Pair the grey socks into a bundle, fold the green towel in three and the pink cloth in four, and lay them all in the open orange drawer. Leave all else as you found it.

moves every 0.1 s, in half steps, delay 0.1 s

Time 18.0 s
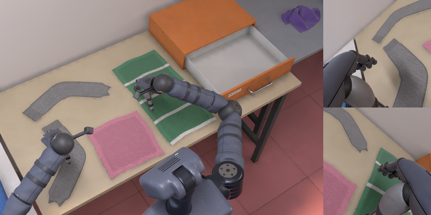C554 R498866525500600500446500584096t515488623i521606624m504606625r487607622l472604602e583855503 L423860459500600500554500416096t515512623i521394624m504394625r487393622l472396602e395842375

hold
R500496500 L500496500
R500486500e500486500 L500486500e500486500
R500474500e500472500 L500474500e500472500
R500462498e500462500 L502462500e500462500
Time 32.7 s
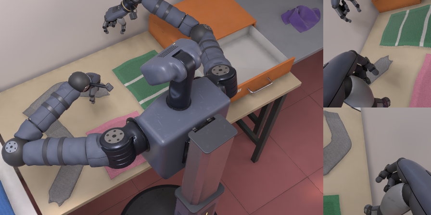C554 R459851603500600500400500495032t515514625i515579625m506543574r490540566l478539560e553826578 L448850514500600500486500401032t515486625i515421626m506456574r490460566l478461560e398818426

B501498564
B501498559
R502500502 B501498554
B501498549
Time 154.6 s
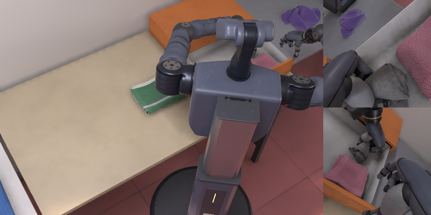C554 R660864596500600500446500584047t515504625i515590626m506543575r490540566l478539560e713814507 L624897631500600500415500447013t517486624i519461621m506455563r490457556l478458551e537827580

hold
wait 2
L500498500
L500496500t500477497i502510495m500500501r500501501l500500501
L500494500t499496501i497479506m500501505r500501502l501503503
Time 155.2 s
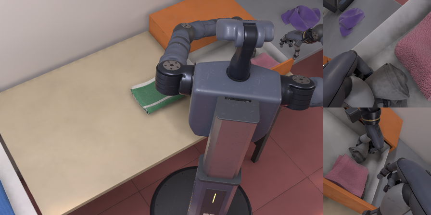C554 R659864596500600500446500584047t515504625i515590626m506543575r490540566l478539560e713814507 L624897631500600501415500447013t517486624i519461621m506455563r490457556l478458551e537827580

L500494500t499512501i496452506m500502508r500502505l501502507
L500494500t499520500i497449503m500500507r500502509l501502507
L500494500t499522498i499456497m500500508
Lt499515498i500477496m500501505
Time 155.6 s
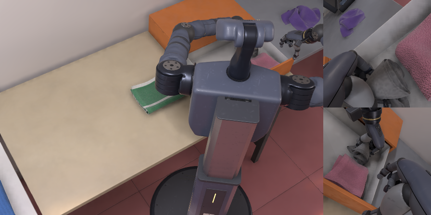C554 R659864596500600500446500584047t515504625i515590626m506543575r490540566l478539560e713814507 L624896631500600501415500447041t515495625i515423629m506456570r490459561l479461557e537827580

Lt500504499m500501503r500500502l500500501
Lt500499500i500495498l500500501
Lt500497501i500496499m500499499
hold
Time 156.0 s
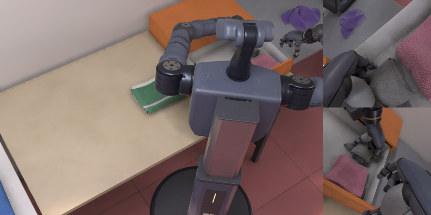C554 R659864596500600500446500584047t515504625i515590626m506543575r490540566l478539560e713814507 L624896631500600501415500447061t515507624i515404627m506457575r490460566l479461559e537827580

hold
Lt500499500i500496499
Lt500494501i500502500m500500499r500500499l500500499
Lt500489502i500508502m500500497r500500497l501500497
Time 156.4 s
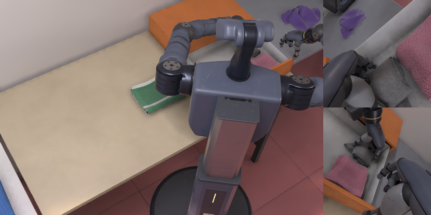C554 R659864596500600500446500584047t515504625i515589626m506543575r490540566l478539560e713814507 L624896631500600501415500447062t515506625i515402626m506456574r490460566l479461559e537827580

Lt500499500i500499500m500501500r499500500l501500500
Lt500505499r500500501l500500501
Lm500500502
hold
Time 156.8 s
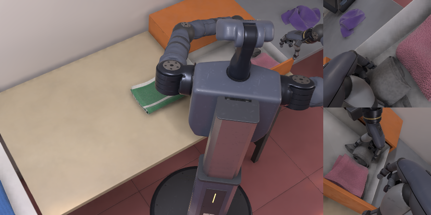C554 R659864596500600500446500584047t515504625i515590626m506543575r490540566l478539560e713814507 L624896631500600501415500447057t515502625i515402626m506457573r490460565l479461559e537827580

hold
R479498508500498500500t500501500i500498500 L492474499500498498500
R456494517t500508500i500496500 L481450496500494498500
R432492523500496500500 L459432494500490500500
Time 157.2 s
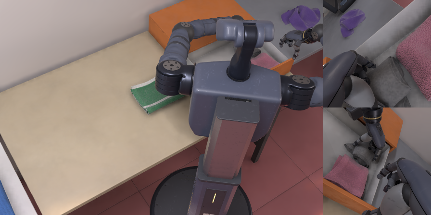C554 R658864597500600500446500584047t515504625i515589626m506543575r490540566l478539560e713815509 L624894631500600500415500447062t515506625i515401626m506456574r490460566l478461559e535826581

R421490529500494500500t500503500i500496500e477508565 L441430490498486500500
R415488531500494500500t500502500i500496500 L422436488498480500500
R413490531500494500500t500502500i500496500 L412448485500476500500e408452504
R413490531500494500500t500505500i501495500m500500499r500500499l501500499 L406460484500474500500e407462496
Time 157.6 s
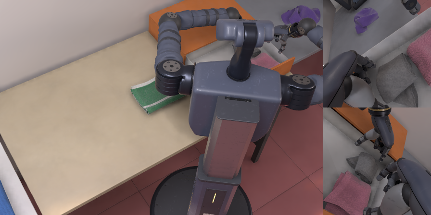C554 R642862603500600500442500582038t515510625i515584626m506543575r490540566l478539560e708817522 L612880629500600500422500438062t515506625i515401626m506456574r490460566l478461559e520816584

R415490531500494500500t500501500i500499500m500501500r499500500l501500500 L402468484498474500500e406468488
R413490529500494500500t501505499i501494499m500500499r500500499 L400474485498474502500
R413490529502494500500t500499500i500501500m500500501r500500501 L400474483498474502500
R413488531502494500500 L400472483500474500500
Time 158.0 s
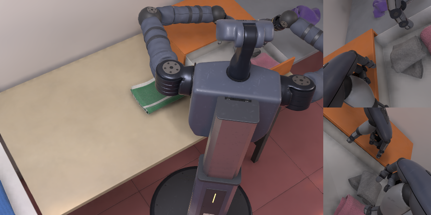C554 R623860609500600500439500579033t515514625i515580625m506544574r490540566l479539559e698819538 L591872626500600501435501424062t515506625i515401626m506456574r490460566l478461559e500809582

R413490531500494500500 L400472485500474500500
R413490531500494500500e436494559 L400474485498474500500e424480464
R415490531502494500500m500500499e434490555 L402474484498472502500
R415488531502494500500 L402472484498472502500
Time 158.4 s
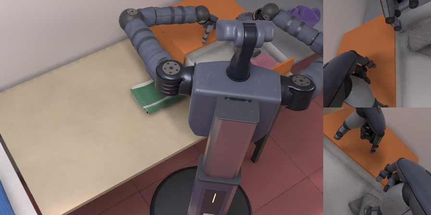C554 R604858616500600500435500576034t515513625i515581626m506543575r490540567l479539560e685820552 L569866622501600501452501412062t515506625i515401626m506456574r490460566l478461559e481805574

R415490529500494500500 L402474482498474500500
R413488529500494502500 L400472483500474500500
R413490531500494502500 L400474485500474502500
R417490529502494500500 L402472484498474500500e445484441
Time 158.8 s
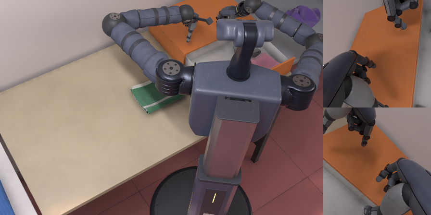C554 R588856622500600500432500573034t515513625i515581626m506543574r490540567l479539560e669818562 L551861619501600500468501405062t515506625i515401626m506456574r490460566l478461559e466803563

R421490529502494500500 L406474484498474500500
R430492526502494500500 L416476487500478500500
R440492521 L428480488500480502500
R454494517500498500500e451484511 L443484490498484502500
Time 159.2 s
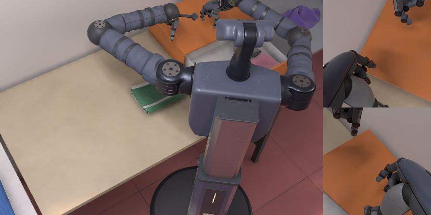C554 R568854629500600500428500570034t515513625i515581626m506543574r490540567l479539560e651816568 L527855616501600501489501401062t515506625i515401626m506456574r490460566l478461559e454801550

R467496514500498502500 L459488494498490500500
R485498508 L480492498500494500500
R496500500 L494498499
hold
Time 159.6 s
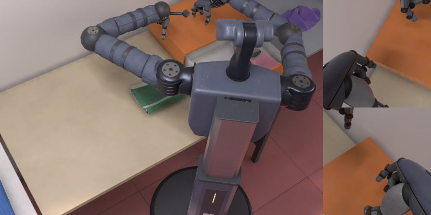C554 R560853632500600500427500569034t515513625i515581626m506543574r490540567l479539560e643814570 L518852614501600500498500400062t515506625i515401626m506456574r490460566l478461559e450801544

hold
hold
B492500505
B477500514
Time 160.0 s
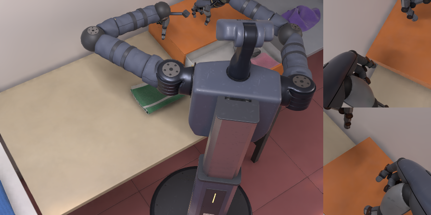C554 R561853632500600500427500569034t515513625i515581626m506543574r490540567l479539560e643814570 L518852614500600500498500400062t515506625i515401626m506456574r490460566l478461559e450801543

B462499524
R494490485 L496492484 B452499531
B445498534
B444498534
